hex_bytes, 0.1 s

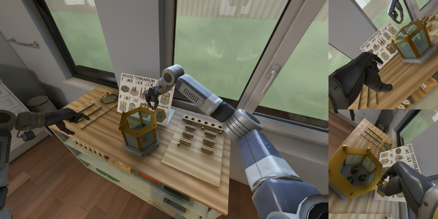R -63 416 502, 0 100 -1, -79 1 62, 4, tips 15 33 124, 16 59 125, 7 45 63, -10 43 56, -22 42 51. L -411 449 398, 22 94 26, -60 34 -73, 51, tips 15 -2 124, 15 -92 125, 6 -44 74, -10 -40 66, -21 -39 60. Base. Camera 651, 0 66 76, 100 0 0

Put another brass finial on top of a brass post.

8369097E87FF80285FFFF800800800800800800800800800800800800800800800800800800800800800783800800800800800800800800800800800800800800800800800800
